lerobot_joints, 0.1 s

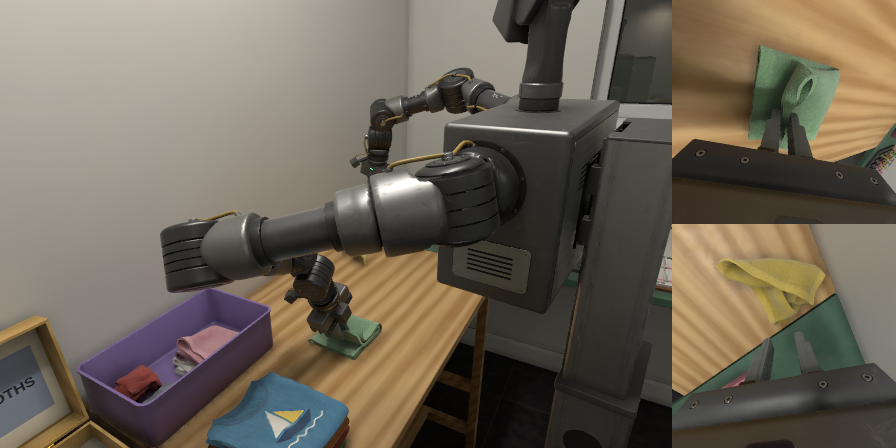R joints 105 34 -126 70 -63 14 -128, 650 -398 185, 13 -4 -99, 96 -24 14, 31. L joints 76 36 -111 119 -42 -20 -14, 396 114 41, 4 -43 -90, 8 -90 43, 11. Torso joints 762. Base. Camera -161 784 662, 59 -71 -37, -78 -63 -4
{"right_j1.pos": 104.8, "right_j2.pos": 34.1, "right_j3.pos": -125.6, "right_j4.pos": 70.0, "right_j5.pos": -63.2, "right_j6.pos": 14.4, "right_j7.pos": -128.1, "right_grip.pos": 28, "left_j1.pos": 76.4, "left_j2.pos": 35.9, "left_j3.pos": -111.4, "left_j4.pos": 119.5, "left_j5.pos": -41.7, "left_j6.pos": -19.7, "left_j7.pos": -14.0, "left_grip.pos": 10, "t1.pos": 762.1, "forward.pos": 0.0, "left.pos": 0.0, "turn_left.pos": 0.0}

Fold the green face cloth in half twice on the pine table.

{"right_j1.pos": 104.9, "right_j2.pos": 34.0, "right_j3.pos": -125.6, "right_j4.pos": 70.1, "right_j5.pos": -63.2, "right_j6.pos": 14.3, "right_j7.pos": -128.0, "right_grip.pos": 28, "left_j1.pos": 74.3, "left_j2.pos": 38.7, "left_j3.pos": -110.8, "left_j4.pos": 119.2, "left_j5.pos": -38.0, "left_j6.pos": -18.6, "left_j7.pos": -18.6, "left_grip.pos": 8, "t1.pos": 762.0, "forward.pos": 0.0, "left.pos": 0.0, "turn_left.pos": 0.0}
